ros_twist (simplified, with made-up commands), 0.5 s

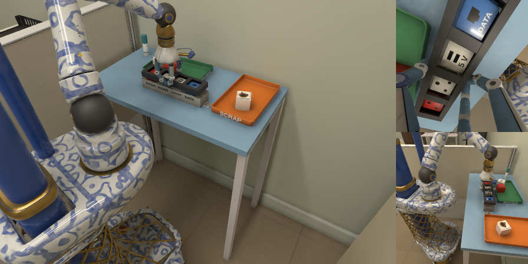R 432 106 950, -3 1 -100, -99 -12 3, 48, tips 0 -70 144, 9 11 145, -4 11 147. Base. Camera -185 -598 1527, 55 49 -67, 66 -75 0

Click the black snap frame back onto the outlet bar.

twist: {linear: {x: -0.001, y: 0.000, z: -0.021}, angular: {x: 0.00, y: 0.01, z: 0.00}}
gripper: {position: 0.033}
thumb: {thumb_x: 0.000, thumb_y: 0.000, thumb_z: 0.000}
index: {index_x: 0.002, index_y: -0.001, index_z: 0.000}
middle: {middle_x: -0.002, middle_y: -0.003, middle_z: 0.000}
cmd_vel: {linear: {x: 0.000, y: 0.000}, angular: {z: 0.000}}
